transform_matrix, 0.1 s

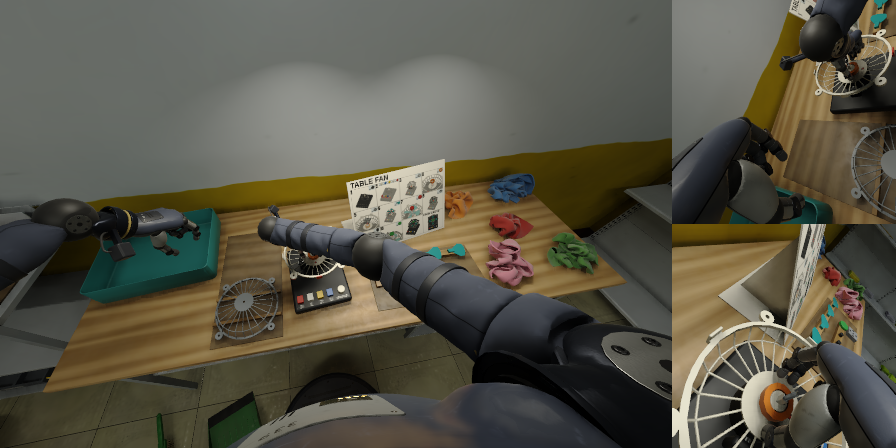R 562 -26 110, -1 -2 -100, 16 -99 2, 55, tips 15 12 124, 24 81 125, 6 82 125, -10 40 61, -22 40 56. L 530 299 304, 6 6 -100, -68 74 0, 26, tips 15 -19 124, 15 -76 125, 6 -44 74, -10 -40 66, -21 -39 60. Camera 125 -16 786, 62 -13 -77, -21 -98 0
right matrix: 0.988 0.157 -0.008 0.562 0.157 -0.987 -0.018 -0.026 -0.011 0.017 -1.000 0.110; gripper: 0.055; thumb: 0.015 0.012 0.124; index: 0.024 0.081 0.125; middle: 0.006 0.082 0.125; ring: -0.010 0.040 0.061; little: -0.022 0.040 0.056
left matrix: -0.732 -0.678 0.061 0.530 -0.676 0.735 0.056 0.299 -0.083 0.000 -0.997 0.304; gripper: 0.026; thumb: 0.015 -0.019 0.124; index: 0.015 -0.076 0.125; middle: 0.006 -0.044 0.074; ring: -0.010 -0.040 0.066; little: -0.021 -0.039 0.060

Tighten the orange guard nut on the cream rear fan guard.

right matrix: 0.950 0.312 -0.005 0.561 0.312 -0.950 -0.020 -0.027 -0.011 0.017 -1.000 0.111; gripper: 0.056; thumb: 0.015 0.011 0.124; index: 0.024 0.082 0.125; ring: -0.010 0.040 0.066; little: -0.021 0.039 0.059
left matrix: -0.732 -0.678 0.061 0.530 -0.676 0.735 0.057 0.299 -0.083 0.000 -0.997 0.304; ring: -0.010 -0.041 0.066
